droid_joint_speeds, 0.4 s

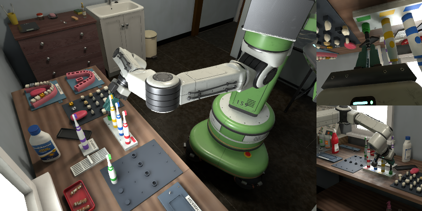R joints 25 95 99 101 -50 -93 -107, 608 -498 96, 66 -25 -71, 36 93 0, 10. Torso joints 209. Camera 1027 38 711, -61 -39 -68, -55 84 1

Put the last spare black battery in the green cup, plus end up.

[0.01, -0.03, 0.02, -0.01, 0.03, 0.01, -0.01, 1.00, 0.000]
